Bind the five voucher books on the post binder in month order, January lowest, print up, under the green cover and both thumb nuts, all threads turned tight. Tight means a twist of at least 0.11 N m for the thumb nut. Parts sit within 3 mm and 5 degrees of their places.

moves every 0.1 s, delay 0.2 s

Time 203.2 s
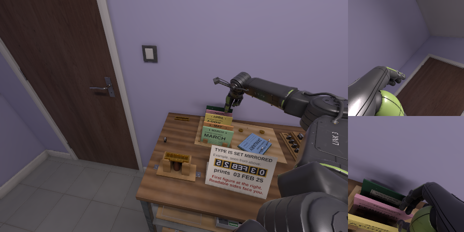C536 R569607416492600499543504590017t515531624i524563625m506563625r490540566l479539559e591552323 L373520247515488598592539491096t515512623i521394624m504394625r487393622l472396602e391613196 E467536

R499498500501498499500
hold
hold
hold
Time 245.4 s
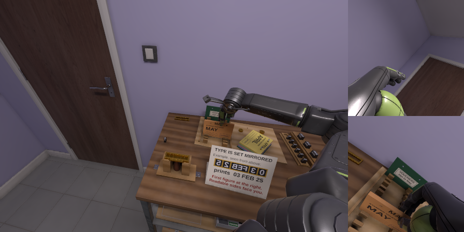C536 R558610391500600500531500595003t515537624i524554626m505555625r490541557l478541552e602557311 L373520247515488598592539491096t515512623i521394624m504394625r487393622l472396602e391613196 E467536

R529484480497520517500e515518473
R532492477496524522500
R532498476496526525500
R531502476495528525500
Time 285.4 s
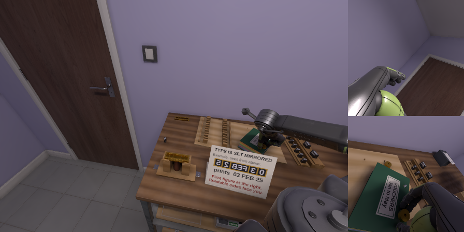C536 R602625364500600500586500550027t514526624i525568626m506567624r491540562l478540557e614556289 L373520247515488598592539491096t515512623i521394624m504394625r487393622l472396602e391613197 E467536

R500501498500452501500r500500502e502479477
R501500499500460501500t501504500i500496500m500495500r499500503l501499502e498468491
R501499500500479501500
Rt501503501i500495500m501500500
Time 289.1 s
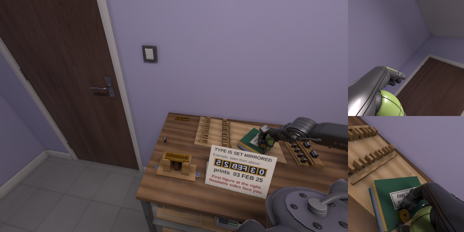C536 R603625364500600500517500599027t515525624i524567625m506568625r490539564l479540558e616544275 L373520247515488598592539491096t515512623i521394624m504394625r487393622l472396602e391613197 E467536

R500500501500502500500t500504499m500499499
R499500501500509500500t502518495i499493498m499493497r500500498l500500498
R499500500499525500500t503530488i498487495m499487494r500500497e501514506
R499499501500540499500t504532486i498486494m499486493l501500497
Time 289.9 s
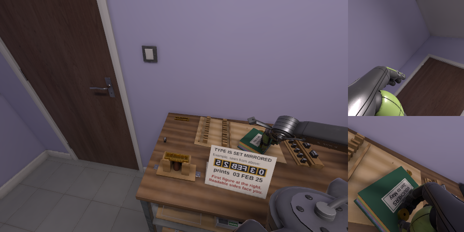C536 R603626364499600500565500576015t514532624i524562624m506561624r491540563l479540557e616550281 L373520247515488598592539491096t515512623i521394624m504394625r487393622l472396602e391613197 E467536

R498498502500555499500t504521493i498491497m499491496l500500498
R498498501500555499500t504517494i498493497m499493497r500500497l500501498
R498498500500555499500t504514496i498494498m500494498r500501497l500501498
R499498500500553499500t503511497i499495498m500495498r500501498
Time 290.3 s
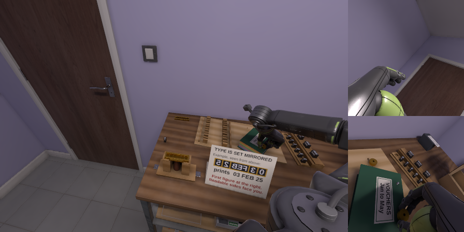C536 R602625364500600500600500503016t514531624i524562625m506561625r490540560l479540554e610555299 L373520247515488598592539491096t515512623i521394624m504394625r487393622l472396602e391613196 E467536

R499498500500534499500t500504499i500497499m500498499r500500501l500499500
R499498500500508500500t499499500i501500500m500501500l500499501
R500498499500480501500t499497500i500502500m500502500
R500499499500458501500t500495500i500504500m500504500
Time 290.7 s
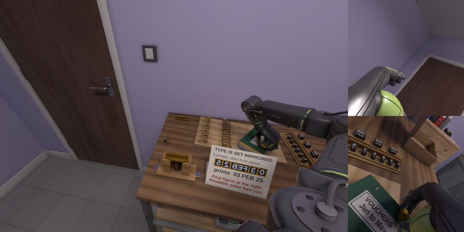C536 R602625364501600500579500438017t514531624i524564625m506562625r490541558l478541553e603559310 L373520247515488598592539491096t515512623i521394624m504394625r487393622l472396602e391613196 E467536

R500499499500448500500t500495500i499505500m500505500r500500502l500500502e519493469 Le501500500
R500499500500446500500t501496500i500503500r500498503l501499503
R499499500500446501500r500500505l501498503
R500499499499446500500t501500500l501499503
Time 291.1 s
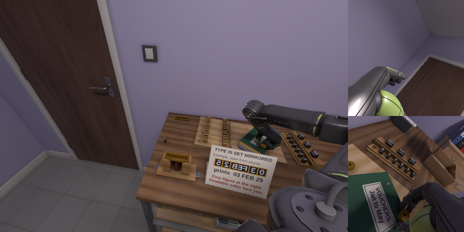C536 R603625364500600500599500486026t514526624i524567625m506566625r490540559l478540554e608556302 L373520247515488598592539491096t515512623i521394624m504394625r487393622l472396602e391613196 E467536

R500499499500446500500r500501503e514489456
R500499499500446501500
R500500499500450501500i499500500r500500502l500500501
R501501498500454501500
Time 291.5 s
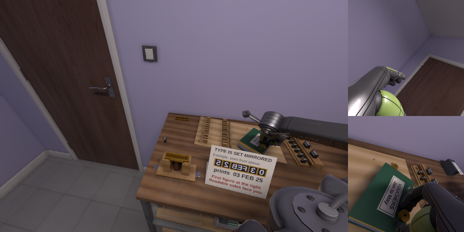C536 R602626365500600499584500555029t515525624i524569625m506568625r490540564l479538557e615552285 L373520247515488598592539491096t515512623i521394624m504394625r487393622l472396602e391614196 E467536

R501500499500465501500t500504500i500496500m500495500l500501501e498479492
R500500501500484501500i500496500l500501501
Ri500496500m500495500
R500500501500501500500t500503500i500496500m501500500
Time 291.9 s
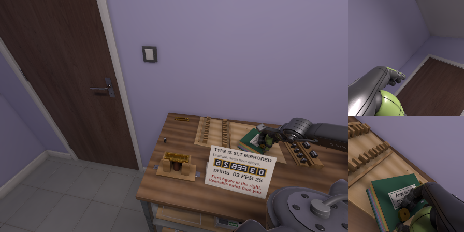C536 R603626364500600500525500597029t515525624i523569625m506568625r491540566l479538559e616544275 L373521247515488598592539491096t515512623i521394624m504394625r487393622l472396602e391614197 E467536

R499500499500510500500t500503500i500496500m500501500
R499500499499528500500t500499500i500501500m500499500e501514506
R499500500500542499500t501512496i499494498m499492497r500500499l500500499
R500500501500550499500t503526490i498487496m499484494r500500497l500500497
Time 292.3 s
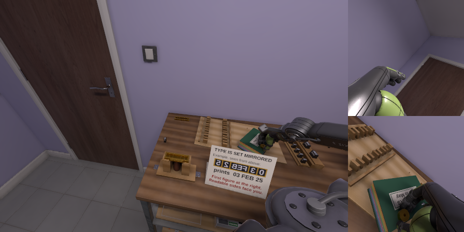C536 R603625364500600500523500597021t515530624i524565625m507565625r490540566l479539559e616544275 L373521247515488598592539491096t515512623i521394624m504394625r487393622l472396602e391614196 E467536

R500499501500554499500t504535484i497482493m499481491l501500497e493518537
R500499500500555499500r500500497
R500499500500555499500i497483494m500483492r500500497l501501498
R500498500500555499500t503530486i498484494m500484493l500500498
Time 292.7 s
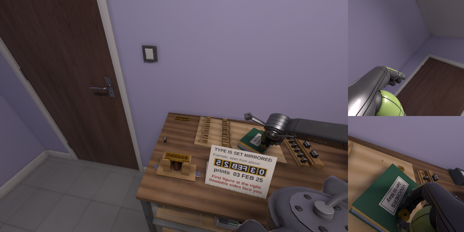C536 R602626364499600500581500559015t515532623i524563625m505562625r491540564l479539557e615551286 L373520247515488598592539491096t515512623i521394624m504394625r487393622l472396602e391613196 E467536

R500498499500555499500t502528488i498486495m500486494r500500497l500500498
R500498499500554499500t502524491i498487496m500487495r500500497l500500498
R499498498499550499500t501517494i498491497m500491496r500500498
R499498498500530500500t500506498i499497499m500497499r500500501l500500501
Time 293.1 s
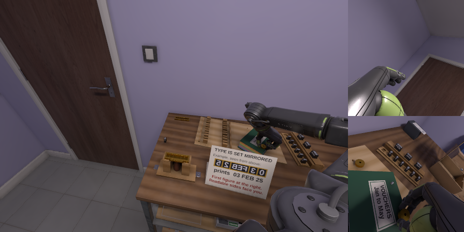C536 R602626364500600501598500480014t516533623i524562625m505562625r491540561l479540555e608556303 L373521247515488598592539491096t515512623i521394624m504394625r487393622l472396602e391614196 E467536

R499498498500505500500t499499500i500501500m500501500
R500498498500477500500t500497500i500503500m500503500
R500499499500455500500t499496500i500504500m500504500
R500499499500447501500e521493468
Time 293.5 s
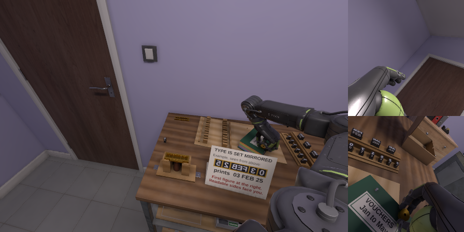C536 R602626364500600500579500439017t516531624i524564625m505563625r491540560l479540555e603559310 L373521247515488598592539491096t515512623i521394624m504394625r487393622l472396602e391614196 E467536

R500499500500446501500i500501500m500502500
R500499500500446501500t500498500r500500502l500500501
R500499499500445500500e516485457
R500500499500445500500m501501500l500500502
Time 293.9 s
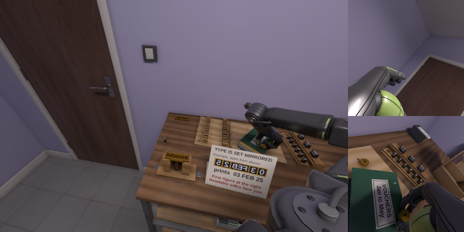C536 R602625365500600500600500508025t516528624i524568625m505567625r491540561l479540555e610555298 L373520247515488598592539491096t515512623i521394624m504394625r487393622l472396602e391613196 E467536

R500500499500447501500i500501500r500500502e510487459
R500500499500451502500
R500501499500454502500l500500501
R501501500500466501500i499500500
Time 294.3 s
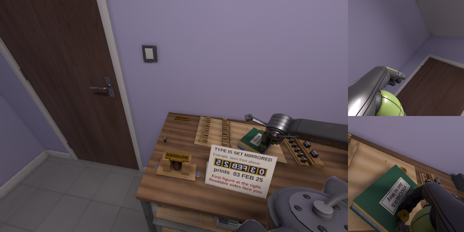C536 R603625365501600499561500579026t516526624i524567625m506568625r491540563l478540557e616549281 L373520247515488598592539491096t515512623i521394624m504394625r487393622l472396602e391613197 E467536

R500500501501484500500
hold
hold
hold
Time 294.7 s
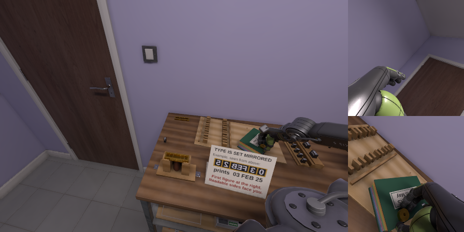C536 R603625364500600500516500599026t516526624i524568625m506568625r491540564l478540558e616543275 L373520247515488598592539491096t515512623i521394624m504394625r487393622l472396602e391614197 E467536

R500500501499501500500t499502501i500497501m500495500r499501502l501499502
R500500501499502500500
Rt499503501i500496500
R500501500500504500500t500501500i500499500m501500500
R499501500499520500500t501511497i499494498m500496498r500500499l500501499e502513502
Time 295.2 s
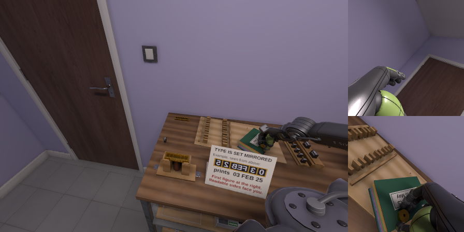C536 R603625365500600500518500598023t515527624i523566626m506564625r490540566l479539559e616543275 L373520247515488598592539491096t515512623i521394624m504394625r487393622l472396602e391613197 E467536

R499500500500537500500t502523492i499489496m500491496r500500497l500500498
R499500501500547499500t504531487i498485494m499485493l501500497
R499499502500552499500i498486495m499485493r500500497l501500497
R500499502500555499500t504530487i497485495m499484493r500500497e490516541
